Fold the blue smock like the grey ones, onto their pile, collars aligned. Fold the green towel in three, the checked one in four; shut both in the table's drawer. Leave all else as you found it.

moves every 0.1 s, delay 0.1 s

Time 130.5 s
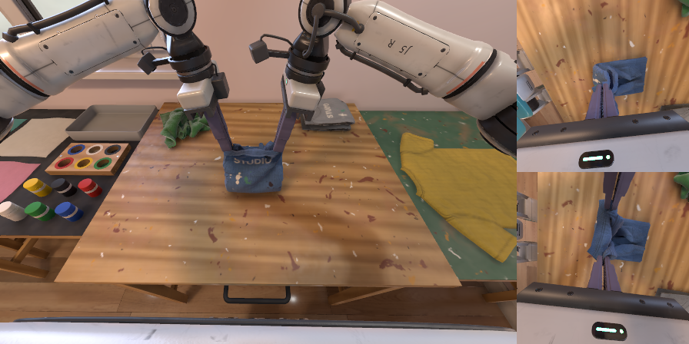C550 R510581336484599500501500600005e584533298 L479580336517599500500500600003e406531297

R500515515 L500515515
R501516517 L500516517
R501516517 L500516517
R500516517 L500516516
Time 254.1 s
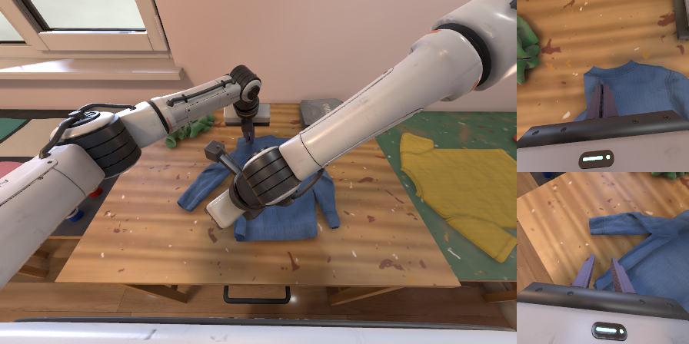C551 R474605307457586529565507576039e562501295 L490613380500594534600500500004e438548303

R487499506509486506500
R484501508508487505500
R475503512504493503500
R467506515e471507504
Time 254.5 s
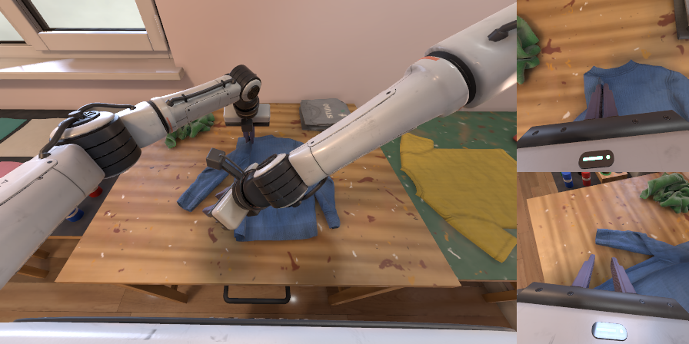C550 R467605310444577529547500588039e563509298 L490613380500594535600500500004e438548303

R464507516e464504502
R466507516e465504500
R472507514501500501500e471506499
R478508511e478507499
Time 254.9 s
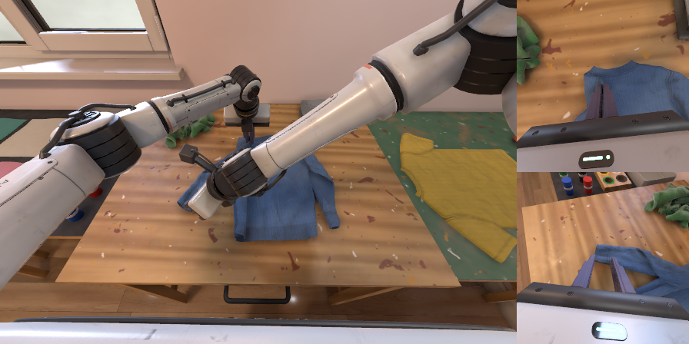C550 R454608316443577529546501589039e552510298 L490613380500594535600500500004e438548303

R486508507e486509500
R493509503500500500500e493508501
R498506501e499507502
hold
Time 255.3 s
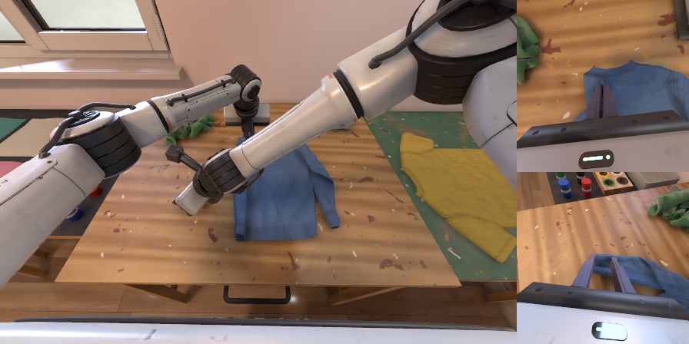C551 R447612319443577529546500589039e544514298 L490613380500594534600500500004e438548303

hold
hold
R500501501
R500506503
R499512504
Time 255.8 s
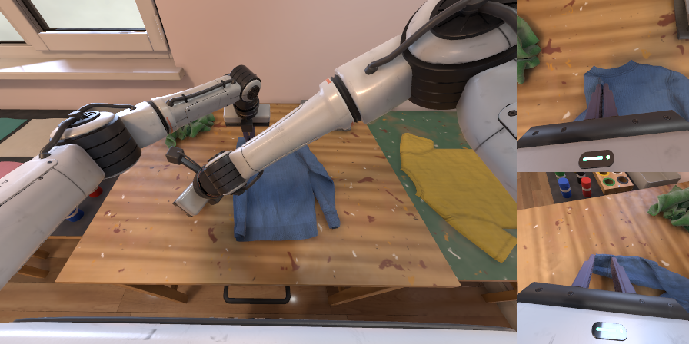C550 R447612320443576529546500589039e544514299 L490613380500594535600500500004e438548303

R499514505
R499514505
R500510503
R500505501
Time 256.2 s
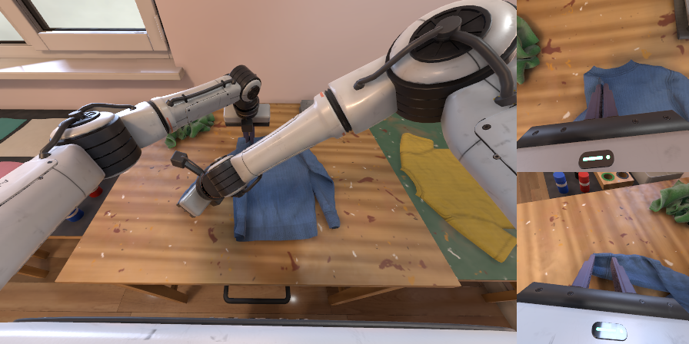C551 R446618322443577529546500589039e544520300 L490613380500594534600500500004e438548303

R501505501
R501505501500500499497
R501505500500500499509
R501504500
hold
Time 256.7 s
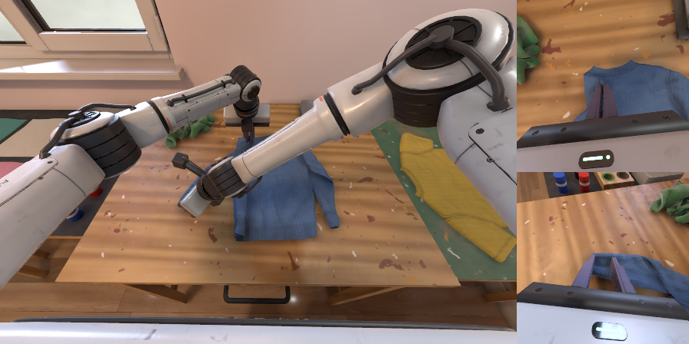C550 R446618322442576529545500589039e544521300 L490613380500594535600500500004e438548303

hold
hold
R501503500499501499496
R501504501
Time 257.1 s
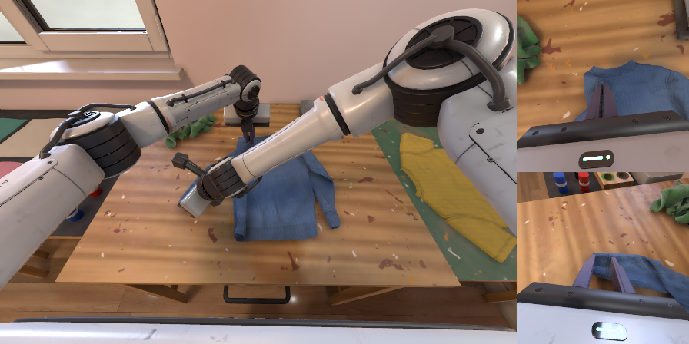C550 R446618322442576529546500589038e544521300 L490613380500594535600500500004e438548303

R501504502500500499490
hold
R502504502500500499496
hold
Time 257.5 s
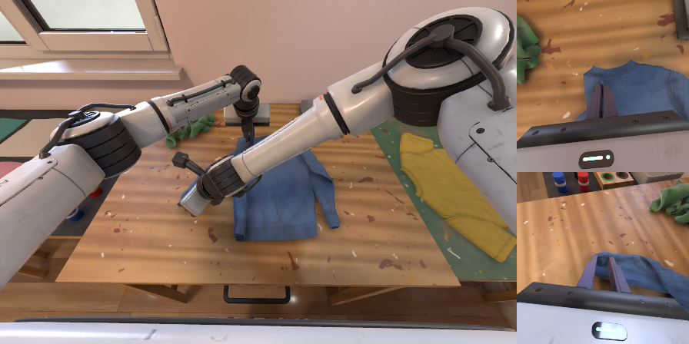C550 R446618323442576529546500589024e544520300 L490613380500594535600500500004e438548303

R503503502500500499495
R503503503
R502504503500501500495
hold
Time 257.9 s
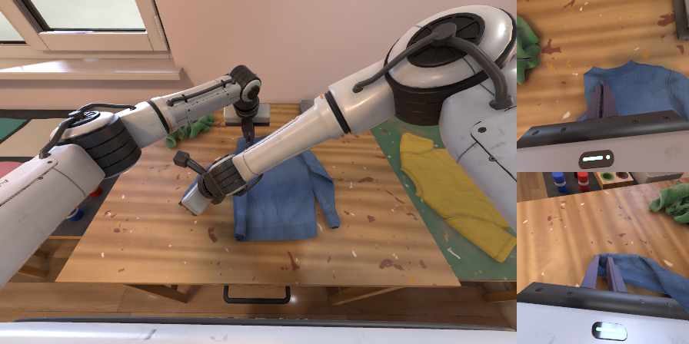C550 R446618323442576529546500589014e544520300 L490613380500594535600500500004e438548303

R502504502499500499496
R502504503
R503504503500501499497
hold
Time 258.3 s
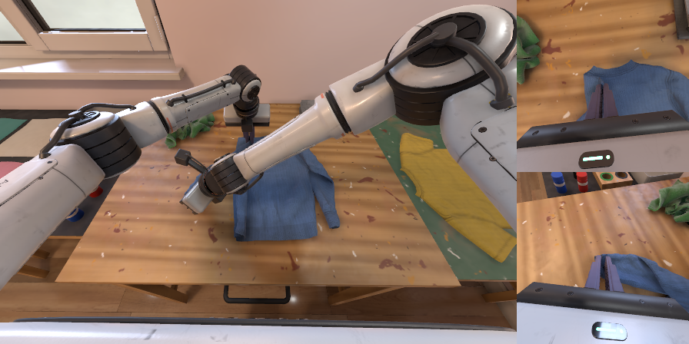C550 R447618324442576529546501589006e545520300 L490613380500594535600500500004e438548303

R503504502500500499495
hold
R502504502
hold
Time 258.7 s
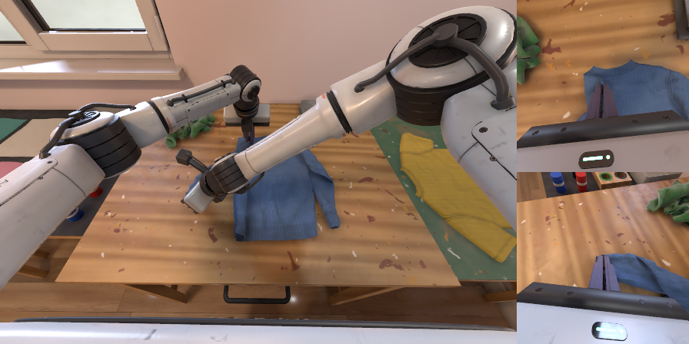C550 R447618324442576529545501589003e545520300 L490613380500594535600500500004e438548303

hold
hold
R502498501
R505495501e507498501
R505489500e511496501
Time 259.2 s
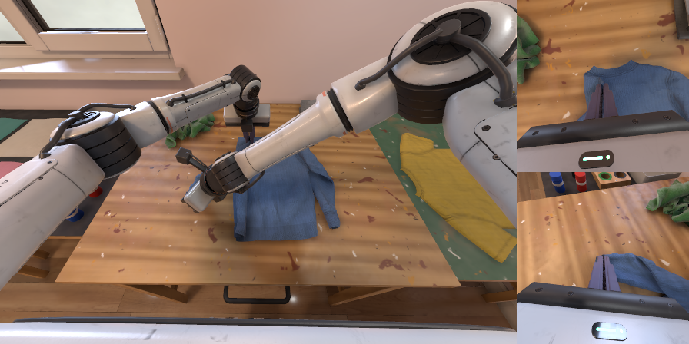C551 R448617325443577529546500589003e546519300 L490613380500594534600500500004e438548303

R505485499
R504486499
R503489499
R502494499
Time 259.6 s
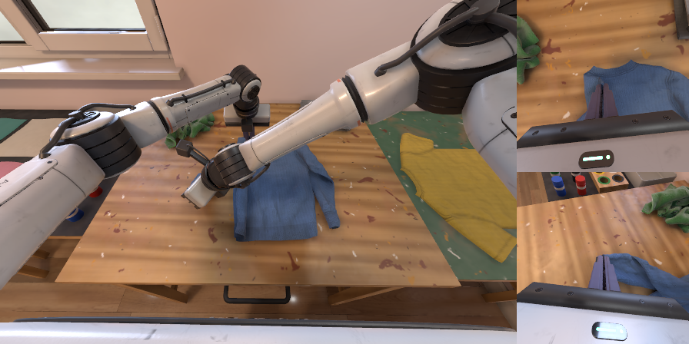C550 R450612324443577529546500589003e549516300 L490613380500594534600500500004e438548303

hold
hold
hold
R504497498
R508492496500499500500
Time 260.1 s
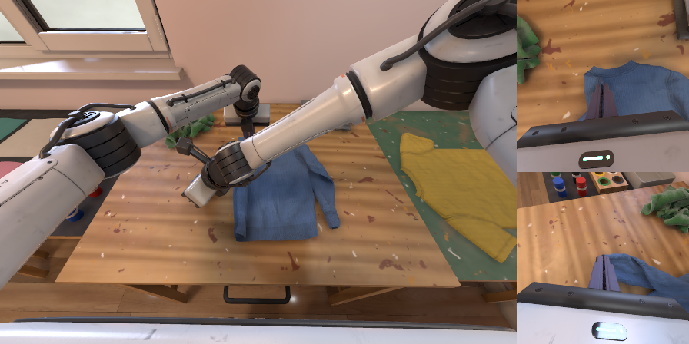C551 R450611324443577529546500589003e549515299 L490613380500594534600500500004e438548303

R513488494500498499500
R517486491499496499500
R522486489499495498500e511470490
R526487488499493497500e508465486
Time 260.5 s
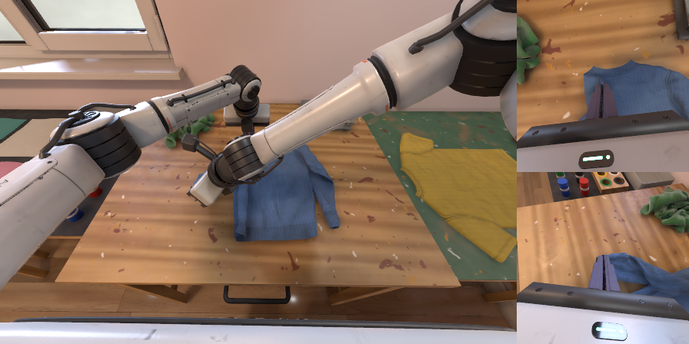C550 R455606322442577527543500590003e555509298 L490613380500594534600500500004e438548303

R529491488498492496500e509467485
R531494489498491495500e511473486
R530496490498490495500e520487492
R529499491499490495500
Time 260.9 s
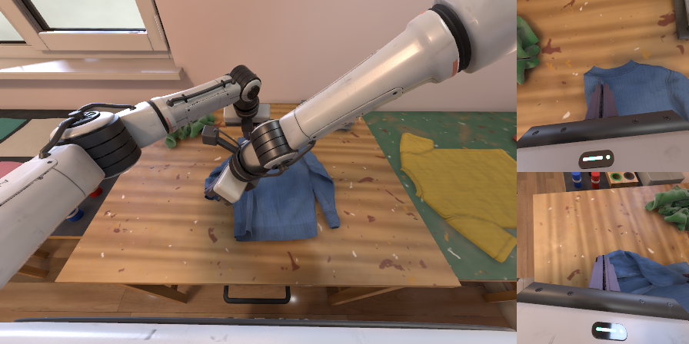C551 R470601316444581518531500595003e563495292 L490613380500594534600500500004e438548303

R530503491499489495500
R532504492498488496500
R533506492498488496500
R532509494499489495500
